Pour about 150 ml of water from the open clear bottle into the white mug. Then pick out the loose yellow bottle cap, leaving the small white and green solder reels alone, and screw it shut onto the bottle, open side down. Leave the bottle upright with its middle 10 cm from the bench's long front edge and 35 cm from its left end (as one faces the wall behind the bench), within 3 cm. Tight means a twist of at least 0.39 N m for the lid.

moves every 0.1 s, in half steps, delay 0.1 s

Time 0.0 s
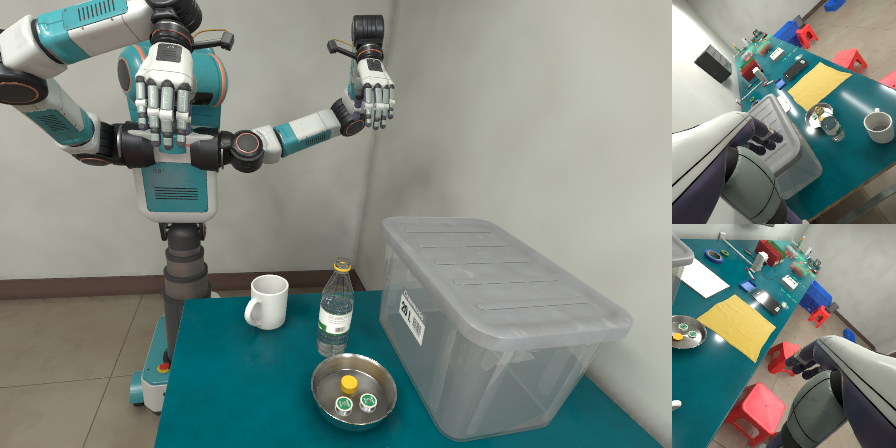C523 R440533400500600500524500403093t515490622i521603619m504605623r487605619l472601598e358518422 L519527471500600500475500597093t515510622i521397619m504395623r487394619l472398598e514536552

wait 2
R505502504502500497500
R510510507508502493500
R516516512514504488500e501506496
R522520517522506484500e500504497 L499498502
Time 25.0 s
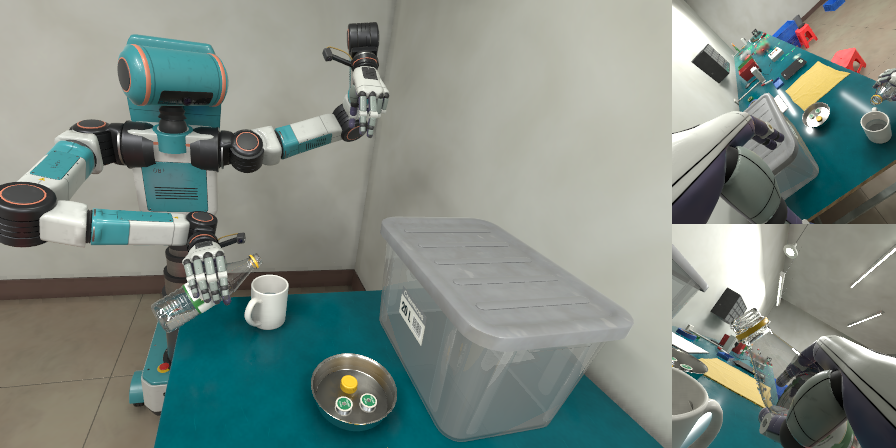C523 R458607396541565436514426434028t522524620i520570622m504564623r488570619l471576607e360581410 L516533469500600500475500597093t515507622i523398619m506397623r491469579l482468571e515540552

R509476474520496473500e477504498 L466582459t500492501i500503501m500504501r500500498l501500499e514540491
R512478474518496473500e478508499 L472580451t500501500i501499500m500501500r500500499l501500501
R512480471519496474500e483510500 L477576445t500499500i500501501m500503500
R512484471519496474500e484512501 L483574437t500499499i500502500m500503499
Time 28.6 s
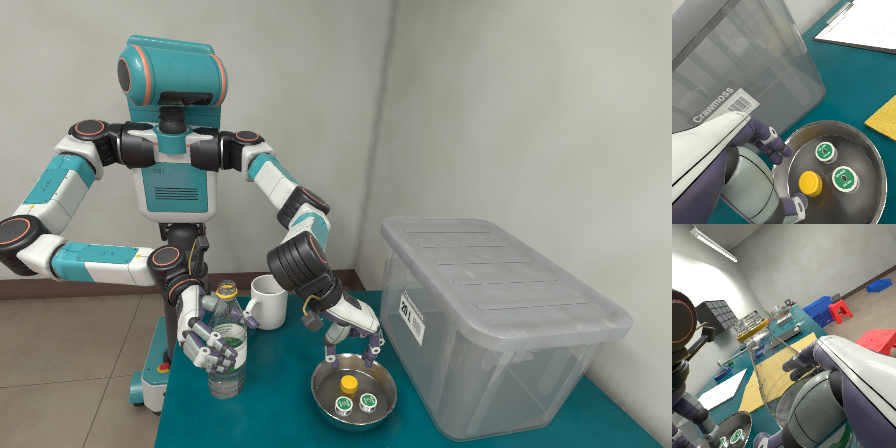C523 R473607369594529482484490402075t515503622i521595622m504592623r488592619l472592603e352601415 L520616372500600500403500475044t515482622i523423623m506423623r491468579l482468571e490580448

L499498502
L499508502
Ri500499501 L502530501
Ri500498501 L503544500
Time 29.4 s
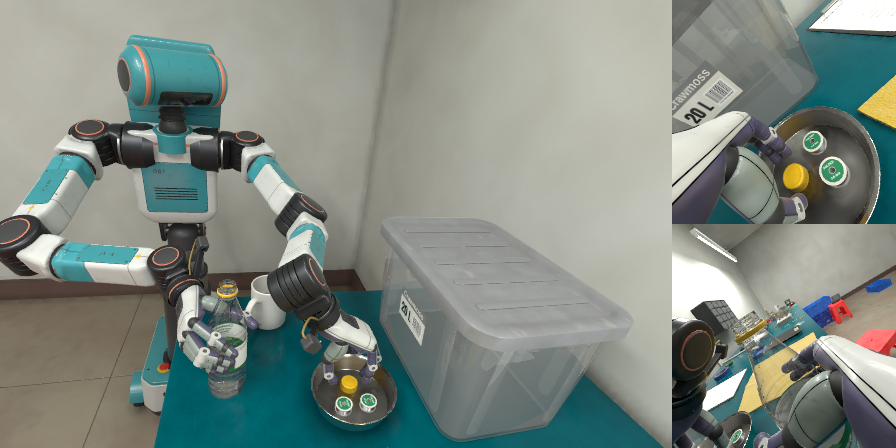C523 R473607369594529482484490402074t515503622i521593622m504592623r488592619l472592603e352601415 L521627372500600500403500476044t515482622i523423623m506423623r491468579l482468571e489585448

Ri500499500
L500498500
Ri500501500
Lt500497500i500503500m500503500
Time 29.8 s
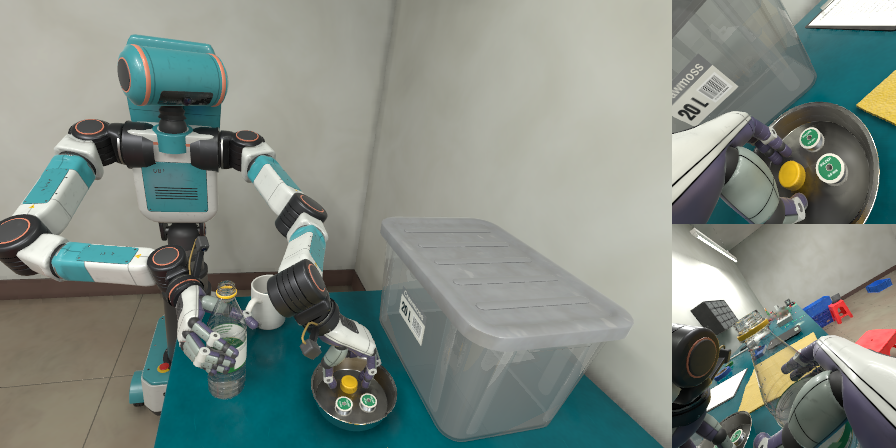C523 R473607369594529482484490402073t515503622i521592622m504592623r488592619l472592603e352601415 L521628372500600500403500476044t515482622i523423623m506423623r491468579l482468571e489585449

Lt500495500i500505500m500505500
hold
Lt500496500i500505500m500505500
Lt500497500i500505500m500505500
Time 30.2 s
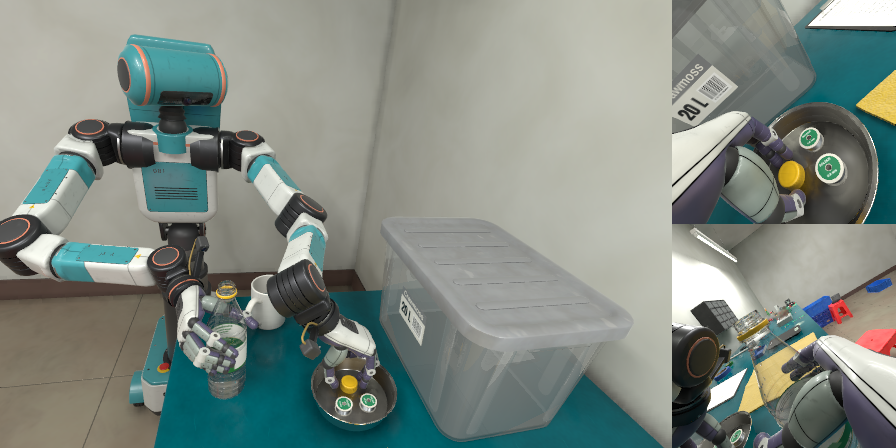C523 R473607369594529482484490402074t515503622i521592622m504592623r488592619l472592603e352601415 L521628372500600500403500476035t515478622i523427623m506428623r491468579l482468571e489585448

Lt500497500i500505500
Ri500499500 Lt500497500i500505500m500504500
Lt500496500i500505500m500504500
Lt500501500i500503500m500505500
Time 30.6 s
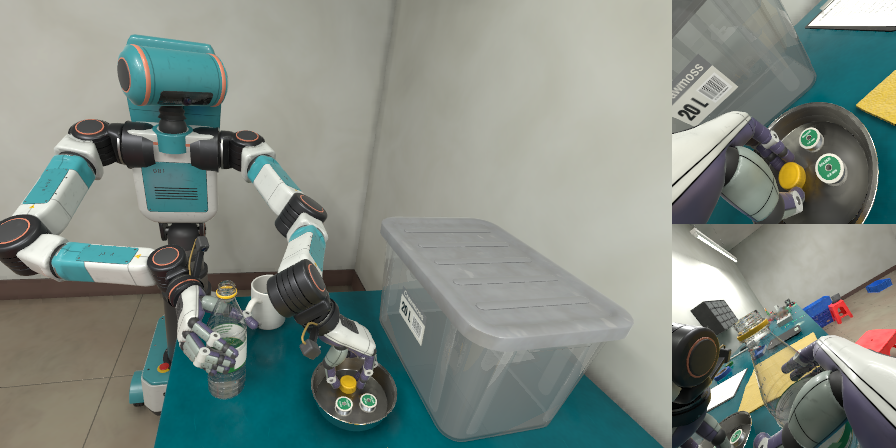C523 R473607369594529482484490402074t515503622i521592622m504592623r488592619l472592603e352601415 L521628372500600500403500476028t515475622i523432623m506432623r491468579l482468571e489585449

Lt500497499m500501499
Lt501487496i499506498m500504498r500501496l501500498
Lt502477493i499509498m499507497l501501496
Lt502476492i499511497m499510496r500501496l502501496
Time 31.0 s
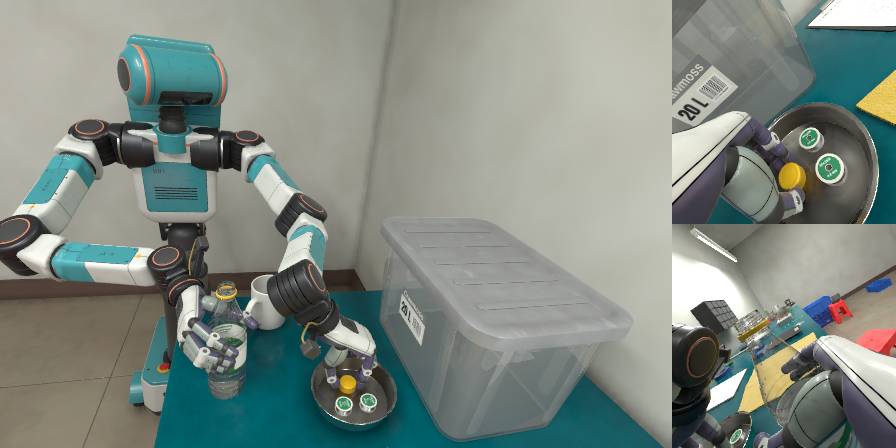C523 R473607369594529482484490402073t515503622i521591622m504592623r488592619l472592603e352601415 L521628372500600500403500476025t515474622i524434623m506434622r491469577l482468570e489585449

Lt502478493i498512497m499511496r500501496l502501496
Li498514497r500501496l502500496
Lm500511496r500501496l501501496
Lr500501496l501501496
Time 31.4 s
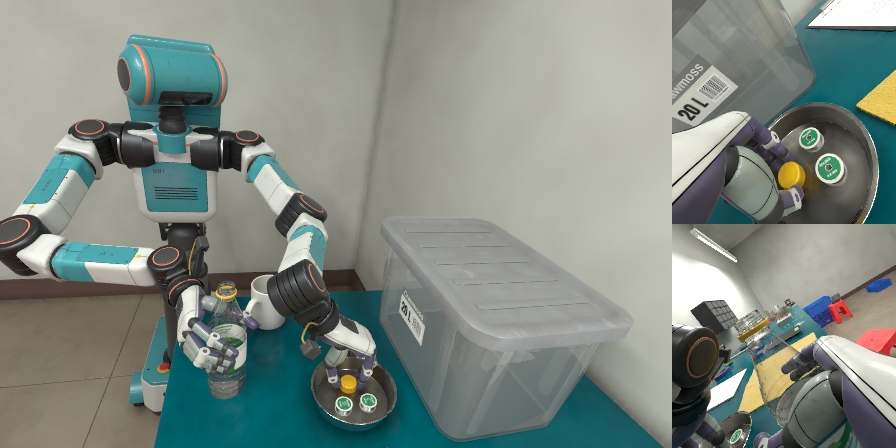C523 R473607369594529482484490402073t515503622i521591622m504592623r488592619l472592603e352601415 L521628372500600500403500476023t515473622i524434623m505435622r492470573l483469564e489585449

Lr500501496l501501496
hold
Lr500501496l500500498
L499498502
